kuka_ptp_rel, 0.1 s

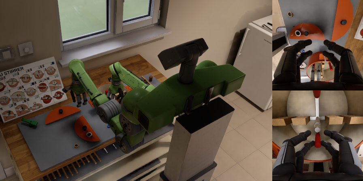R joints -23 12 65 29 130 135 -118, 553 0 94, 0 0 -100, 0 -100 0, 34, tips 18 -25 147, 18 25 147, -18 15 149, -18 -15 149. L joints 6 9 91 14 117 151 -69, 559 249 201, 0 1 -100, 100 0 0, 31, tips 18 23 146, 18 -23 147, -18 -23 147, -18 23 147. Torso joints 696. Base. Camera -587 737 1367, 60 -47 -65, -57 -82 7

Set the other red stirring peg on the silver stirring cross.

R: PTP_REL {A1 -0.05, A2 -0.18, A3 -0.32, A4 0.29, A5 0.26, A6 -0.39, A7 0.31}
R: GRIP(33.5)
L: PTP_REL {A1 0.00, A2 -0.06, A3 0.09, A4 0.00, A5 -0.02, A6 0.02, A7 -0.02}
L: GRIP(31.0)
